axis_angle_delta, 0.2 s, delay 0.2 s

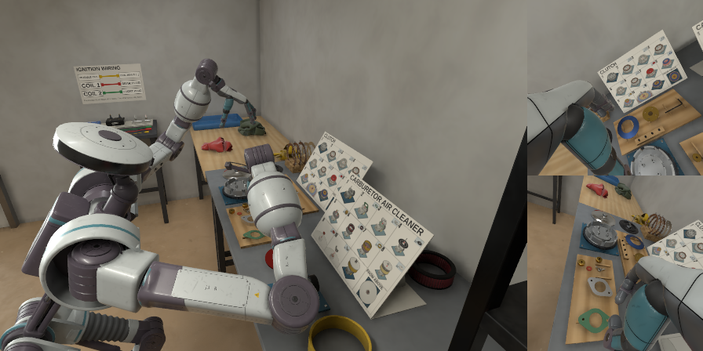R 593 53 162, -11 -5 -99, 49 86 -10, 11, tips 24 35 133, 26 78 135, 8 54 93. L 644 421 375, 0 0 -100, -100 0 0, 119, tips 21 14 152, 30 -130 154, 6 -130 154. Base. Camera 276 -925 774, 31 85 -43, 94 -35 -1

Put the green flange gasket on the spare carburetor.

right position: -0.2 0.4 -7.0; rotation: 0.99 0.08 0.07 0.1; gripper: 0.9; thumb: 0.0 0.3 0.0; index: 0.0 0.1 0.0; middle: 0.0 0.0 0.1
left position: 0.0 0.0 0.0
